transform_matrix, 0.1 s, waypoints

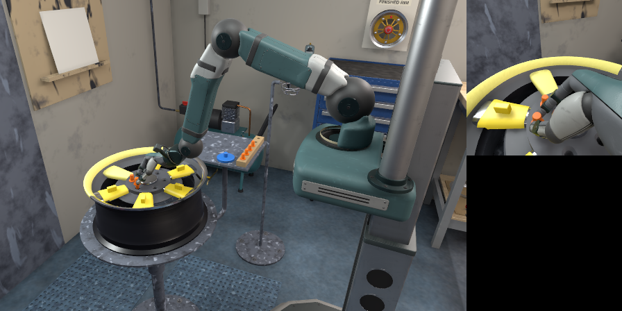R 686 73 74, 43 54 -73, 77 -64 -2, 2, tips 15 33 124, 16 57 126, 7 45 63. Base. Camera 1 873 698, 34 -82 -46, -92 -40 2
matrix: 0.474 0.769 0.428 0.686 0.550 -0.638 0.539 0.073 0.688 -0.020 -0.726 0.074; gripper: 0.002; thumb: 0.015 0.033 0.124; index: 0.016 0.057 0.126; middle: 0.007 0.045 0.063
base: 0.000 0.000 0.000

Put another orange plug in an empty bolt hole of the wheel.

matrix: 0.470 0.768 0.434 0.685 0.549 -0.640 0.537 0.072 0.691 -0.014 -0.723 0.058; gripper: 0.001; thumb: 0.017 0.047 0.120; index: 0.018 0.044 0.121; middle: 0.007 0.045 0.062
